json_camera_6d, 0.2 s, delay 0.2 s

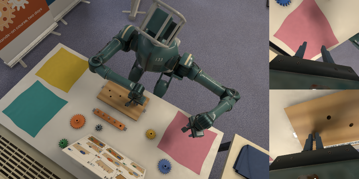R 10 94 1186, -6 43 90, -86 -48 18, 11. L 325 243 1014, -7 43 90, -8 -90 43, 50. Base. Camera 1955, 6 -43 -90
{"right": {"position": [0.010, 0.094, 1.186], "rotation": [-0.511, 0.761, -0.398, -0.858, -0.483, 0.178], "gripper": 0.011}, "left": {"position": [0.325, 0.243, 1.014], "rotation": [-0.994, 0.046, -0.096, -0.083, -0.901, 0.427], "gripper": 0.050}, "base": [0.000, 0.000, 0.000]}

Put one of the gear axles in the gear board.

{"right": {"position": [0.010, 0.095, 1.188], "rotation": [-0.511, 0.762, -0.398, -0.858, -0.483, 0.177], "gripper": 0.028}, "left": {"position": [0.325, 0.243, 1.014], "rotation": [-0.994, 0.046, -0.096, -0.083, -0.901, 0.426], "gripper": 0.050}, "base": [0.000, 0.000, 0.000]}
